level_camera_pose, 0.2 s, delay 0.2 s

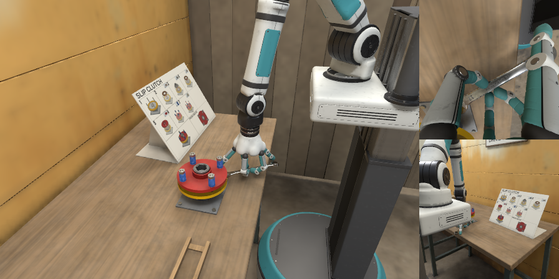R 108 567 735, 0 100 0, 25 0 -97, 16, tips 0 -16 133, 107 -35 135, 10 13 132, -9 13 132, -106 -35 135. Base. Camera 591, -2 51 86, 100 4 0
R527642434500600500525500403016t500500500i500500500m500500500r500500500l500500500 B500500500

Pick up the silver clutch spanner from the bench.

R528638437500600502527502404001t500502498i498501501m499498500r500498499l501501501
